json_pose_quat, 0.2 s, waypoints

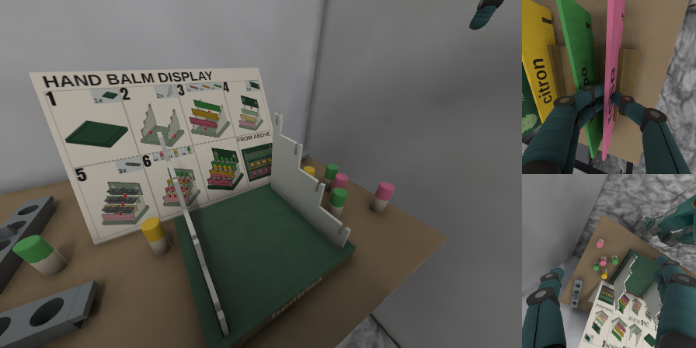R 268 -400 344, 1 1 -100, -54 84 0, 126, tips 0 -75 146, 12 74 147, -12 74 147. L 277 492 64, 30 0 -95, -95 1 -30, 3, tips 0 11 146, 12 -9 147, -12 -9 148. Base. Head -30 33. Camera 185 -44 293, 73 -42 -55, -50 -87 0
{"right": {"position": [0.268, -0.400, 0.344], "rotation": [0.006, -0.284, 0.959, 0.001], "gripper": 0.126, "thumb": [0.000, -0.075, 0.146], "index": [0.012, 0.074, 0.147], "middle": [-0.012, 0.074, 0.147]}, "left": {"position": [0.277, 0.492, 0.064], "rotation": [0.109, -0.696, 0.701, -0.108], "gripper": 0.003, "thumb": [0.000, 0.011, 0.146], "index": [0.012, -0.009, 0.147], "middle": [-0.012, -0.009, 0.148]}, "base": [0.000, 0.000, 0.000], "head": [-0.522, 0.580]}

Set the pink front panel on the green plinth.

{"left": {"position": [0.278, 0.493, 0.069], "rotation": [0.091, -0.698, 0.704, -0.091], "gripper": 0.000, "thumb": [0.000, -0.007, 0.136], "index": [0.012, 0.005, 0.140], "middle": [-0.012, 0.005, 0.140]}}
